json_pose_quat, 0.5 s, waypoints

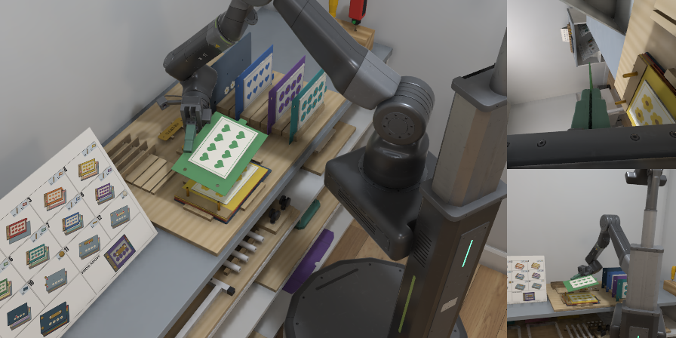R 309 429 931, -81 54 -23, 18 -13 -97, 1. Base. Camera -764 841 1961, 63 -35 -69, -49 -87 -1
{"arm": {"position": [0.309, 0.429, 0.931], "rotation": [0.545, -0.692, -0.368, 0.298], "gripper": 0.001}, "base": [0.000, 0.000, 0.000]}

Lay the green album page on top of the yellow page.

{"arm": {"position": [0.306, 0.431, 0.861], "rotation": [0.505, -0.726, -0.333, 0.327], "gripper": 0.000}}
